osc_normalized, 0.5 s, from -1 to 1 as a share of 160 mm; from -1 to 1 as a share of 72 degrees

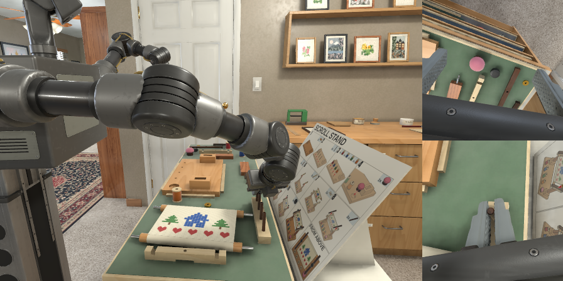R 668 -89 71, -8 70 -71, 99 12 0, 7. L 336 488 243, 0 0 -100, 0 100 0, 110. Base. Camera 490 -741 399, 5 97 -24, 100 -6 -1

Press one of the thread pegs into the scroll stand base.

[-0.010, 0.016, 0.124, 0.000, 0.000, 0.000, 1.00, 0.000, 0.000, 0.000, 0.000, 0.000, 0.000, -1.00, 0.000, 0.000, 0.000]
